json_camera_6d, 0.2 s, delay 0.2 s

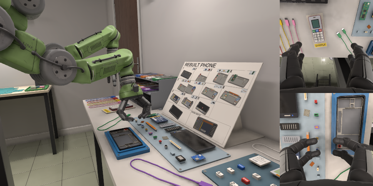R -14 111 730, 21 98 -6, -92 18 -36, 36, tips 18 -28 131, 18 23 130, -18 24 131, -18 -24 131. L -138 -60 1005, 5 98 20, 36 16 -92, 126, tips 18 74 147, 18 -74 147, -18 -74 147, -18 74 147. Base. Camera 303, -5 -98 -19
{"right": {"position": [-0.014, 0.111, 0.730], "rotation": [0.339, -0.131, -0.931, -0.917, 0.176, -0.359], "gripper": 0.036, "thumb": [0.018, -0.028, 0.131], "index": [0.018, 0.023, 0.130], "middle": [-0.018, 0.024, 0.131], "ring": [-0.018, -0.024, 0.131]}, "left": {"position": [-0.138, -0.060, 1.005], "rotation": [0.932, -0.115, 0.344, 0.360, 0.165, -0.918], "gripper": 0.126, "thumb": [0.018, 0.074, 0.147], "index": [0.018, -0.074, 0.147], "middle": [-0.018, -0.074, 0.147], "ring": [-0.018, 0.074, 0.147]}, "base": [0.000, 0.000, 0.000]}

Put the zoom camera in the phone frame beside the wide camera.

{"right": {"position": [-0.002, 0.117, 0.739], "rotation": [0.344, -0.092, -0.934, -0.922, 0.158, -0.355], "gripper": 0.017, "thumb": [0.018, -0.020, 0.130], "index": [0.018, 0.016, 0.130], "middle": [-0.018, 0.016, 0.131], "ring": [-0.018, -0.015, 0.130]}, "left": {"position": [-0.138, -0.060, 1.005], "rotation": [0.932, -0.116, 0.344, 0.360, 0.165, -0.918], "gripper": 0.126, "thumb": [0.018, 0.074, 0.147], "index": [0.018, -0.074, 0.147], "middle": [-0.018, -0.074, 0.147], "ring": [-0.018, 0.074, 0.147]}, "base": [0.000, 0.000, 0.000]}
